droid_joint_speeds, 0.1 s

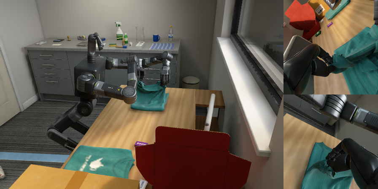R joints 87 13 -58 113 -107 88 -156, 390 80 185, 0 -1 -100, 37 93 -1, 0, tips 12 40 123, 21 50 126, 3 49 126, -12 47 122, -28 49 109. L joints 88 16 -49 56 97 -94 -58, 592 51 166, -1 -10 -100, 14 99 -10, 2, tips 15 -37 125, 22 -54 127, 6 -53 126, -13 -49 122, -28 -49 109. Torso joints 190. Base. Camera 601 -1563 879, -10 89 -45, 99 9 -4

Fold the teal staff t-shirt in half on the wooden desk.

[0.17, -0.05, -0.39, -0.18, 0.07, -0.28, 0.02, 1.00, 0.000, 0.000, 0.000, 0.000, 0.000, 0.000, 0.000, 0.000, 0.000, 0.000, 0.000, 0.000, 0.000, 0.000, 0.000, -0.14, 0.10, 0.03, 0.00, 0.05, 0.02, -0.13, 1.00, 0.000, 0.000, 0.000, 0.000, 0.000, 0.000, 0.000, 0.000, 0.000, 0.000, 0.000, 0.000, 0.000, 0.000, 0.000, 0.005, 0.000, 0.000, 0.00]
